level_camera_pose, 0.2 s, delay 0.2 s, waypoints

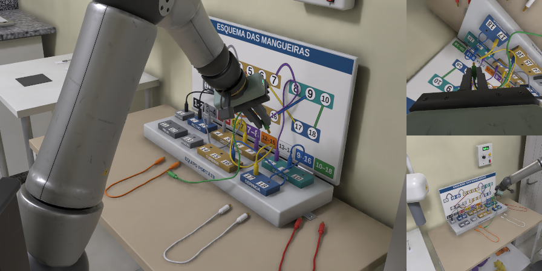R 137 430 972, 55 76 34, -83 48 27, 10. Base. Camera 639, 0 43 90, 100 -1 0
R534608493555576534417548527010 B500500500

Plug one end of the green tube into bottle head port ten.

R551613494554580525442514580000
